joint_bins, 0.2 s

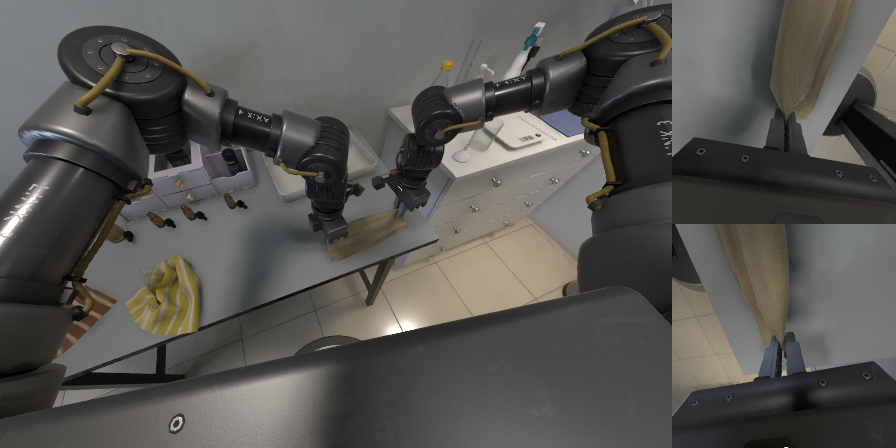R joints 106 35 -122 114 -65 3 61, 477 -266 49, 0 0 -100, 97 24 0, 8. L joints 102 -11 -113 97 -64 9 121, 425 -55 49, 0 0 -100, -97 -24 0, 4. Torso joints 627. Base. Head -11 55. Camera 120 -14 561, 56 -11 -82, -19 -98 0

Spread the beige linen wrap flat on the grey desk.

134 131 131 134 126 129 131 19 134 128 132 132 124 129 132 6 128 128 128 128 128 128
